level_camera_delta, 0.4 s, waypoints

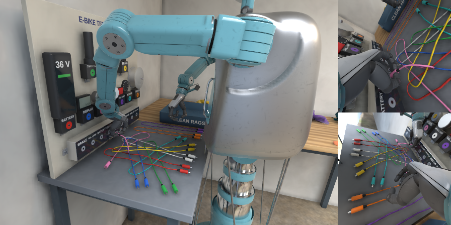R 68 342 956, 27 95 -16, -85 16 -51, 12, tips 17 28 106, 18 66 108, 6 43 74. L -217 365 787, -22 97 7, -30 0 -95, 1, tips 18 -35 106, 24 -56 108, 6 -46 62. Base. Camera 429, 1 30 95, 100 -4 0

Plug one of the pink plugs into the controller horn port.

R500500501500500500501t500500500i499500500m500501501 L500500500500500500499t502491496i497511492m500501501 B501500500
